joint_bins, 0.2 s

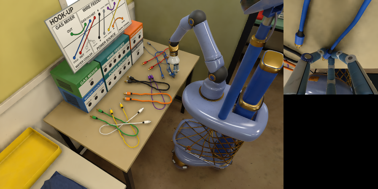R joints 19 34 -7 117 16 47 100, 380 -112 819, -19 24 -95, -75 -67 -2, 10, tips 0 -22 151, 6 6 146, -7 6 146. Torso joints 500. Base. Camera -34 956 1911, 36 -53 -76, -85 -52 -4

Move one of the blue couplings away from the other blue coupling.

128 128 128 128 128 128 128 0 128 128 128 128 127 127 129 127 128 128 128 128 128
